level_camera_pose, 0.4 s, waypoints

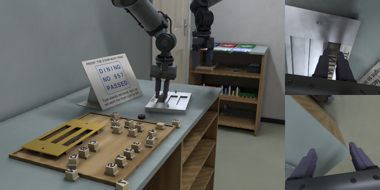R 286 269 1472, 0 100 0, 87 0 48, 74. L 72 338 1160, -7 100 2, -97 -8 24, 20. Base. Camera 382, 0 28 96, 100 1 0
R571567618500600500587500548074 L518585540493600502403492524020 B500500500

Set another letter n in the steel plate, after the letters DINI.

R572567618 L518586540500600500403500525010
